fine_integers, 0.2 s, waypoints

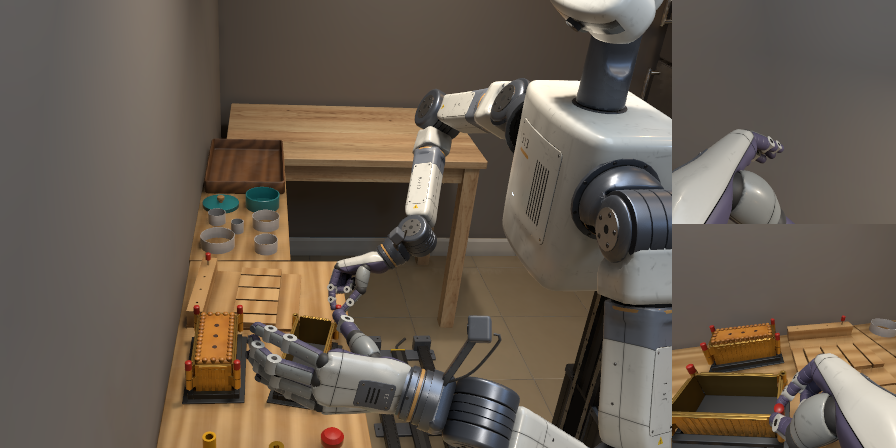R 391 -232 114, 35 51 -78, 86 -50 6, 0, tips 16 36 123, 16 58 125, 7 45 63, -10 43 56, -22 42 51. L 518 317 474, 52 -85 3, -84 -52 -19, 96, tips 15 12 123, 21 -106 124, 4 -106 125, -13 -107 122, -28 -104 102. Base. Camera 575 958 953, -12 -87 -47, -99 11 6
39051,-23157,11359,-23489,-13878,-8652,1,1621,3638,12336,1589,5773,12472,696,4506,6281,-1018,4336,5566,-2204,4185,5109,51764,31697,47378,15234,-10566,17507,9600,1504,1196,12310,2112,-10564,12424,397,-10617,12530,-1256,-10691,12154,-2814,-10436,10223,0,0,0

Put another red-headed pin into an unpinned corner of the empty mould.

39084,-23091,10771,-23484,-13871,-8651,1,1722,6138,11236,2104,3326,11305,693,4517,6287,-1030,4363,5533,-2164,4189,5128,51756,31694,47381,15233,-10566,17508,9600,1504,1196,12310,2112,-10563,12425,397,-10616,12531,-1257,-10692,12153,-2814,-10436,10223,-1,-21,1
